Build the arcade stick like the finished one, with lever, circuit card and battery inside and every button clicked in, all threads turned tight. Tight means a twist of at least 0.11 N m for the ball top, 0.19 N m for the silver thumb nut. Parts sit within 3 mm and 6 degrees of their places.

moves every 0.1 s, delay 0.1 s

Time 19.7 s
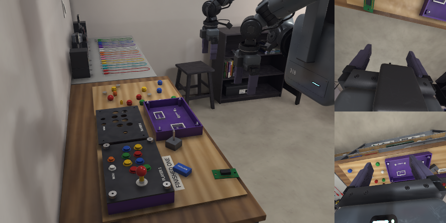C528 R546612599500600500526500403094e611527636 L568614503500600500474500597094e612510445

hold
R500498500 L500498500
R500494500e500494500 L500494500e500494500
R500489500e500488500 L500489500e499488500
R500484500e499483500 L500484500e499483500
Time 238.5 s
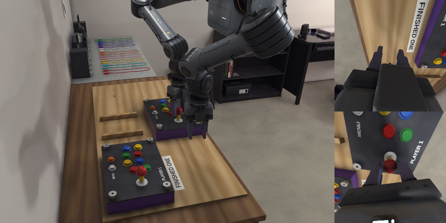C528 R509659541500600500567500574044e470549588 L525652480500600500400500490040e557545425

R500500500500446500500e502494495
R500500500500445500500e500497499
R499499500500445500500e501498498
R500499500500446500500e499501502
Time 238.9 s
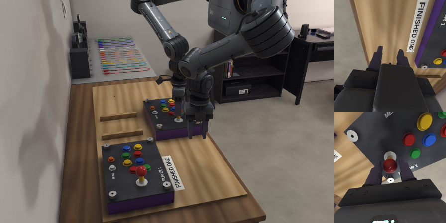C528 R509659541500600500490500600044e470547587 L525652481500600500400500490040e557545425

R500500500500446500500e500500500
R500500500500446500500e500500500
R500500499500446500500e499502502
R500500500500446500500e500499500
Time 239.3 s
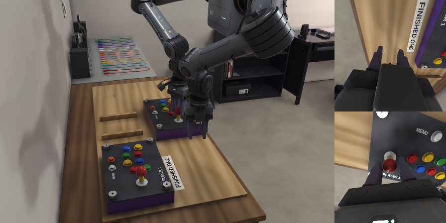C528 R509659541500600500420500560044e470547587 L525652480500600500400500490040e557545425

R500500500500445500500e499501502
R500500500500445500500
R500500501500446500500e500500500
R500499500500446500500e500500500
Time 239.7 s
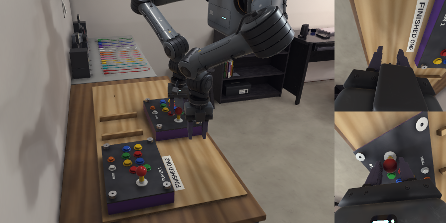C528 R509659541500600500402500481044e470547587 L525652481500600500400500490040e557545425

R500500500500446500500e500500500
R500500499500445500500e500500500
R500500500500446500500e500500500
R500500500500446500500e499502502
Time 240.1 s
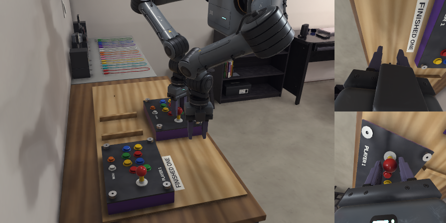C528 R509659541500600500448500415044e470546587 L525652480500600500400500490040e557545425

R500500500500450500484
R500500500500469500500e500496499
R500499500500489500500
hold
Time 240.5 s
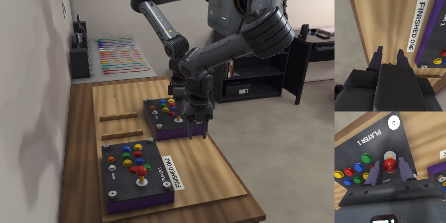C528 R509659541500600500504500400042e470546587 L525652480500600500400500490040e557545425

hold
hold
hold
R500500500500500500493
R500500500500500500504
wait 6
R500500500500523500500
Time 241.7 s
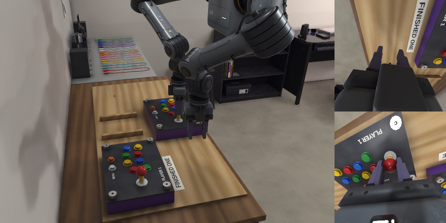C528 R509659541500600500504500400033e470546586 L525652480500600500400500490040e557545425

R500500500500546500500
R500500500500554500500
R500500500500554500500
R500500500500554500500
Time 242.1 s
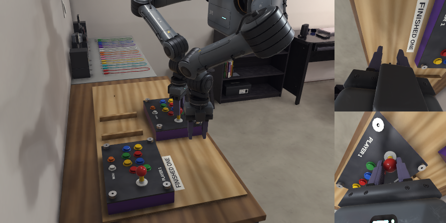C528 R509659541500600500442500418033e469553591 L525652480500600500400500490040e557545425

R500501500500555500500
R500500500500555500500
R500500500500554500500e500513508
R500500500500554500500e500503502
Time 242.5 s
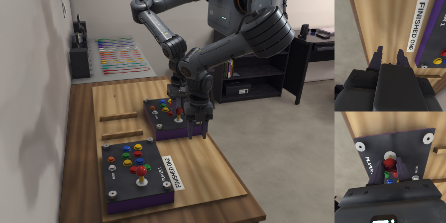C528 R509659541500600500401500488033e469561595 L525652480500600500400500490040e557545425

R500500500500554500500e500500500
R500500500500554500500e500499499
R500500500500554501500e500501500
R500500500500555501500e500499499
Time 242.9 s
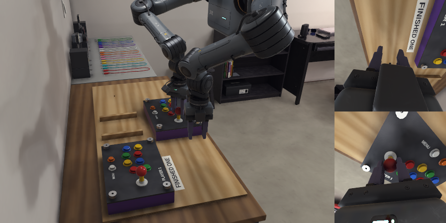C528 R509659541500600500424500565033e469561595 L525652480500600500400500490040e557545425

R499501500500555500500e500500500
R499501500500554500500e500499499
R500501500500554500500e500500500
R500501501500554500500e501500499
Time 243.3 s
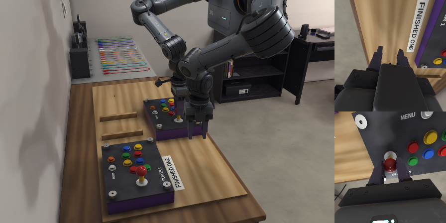C528 R509659541500600500497500600033e469560595 L525652480500600500400500490040e557545425

R500501501500555500500e501502500
R500501500500555500500e500500499
R500501500501554500500e500501500
R500501501500554500500e500500500
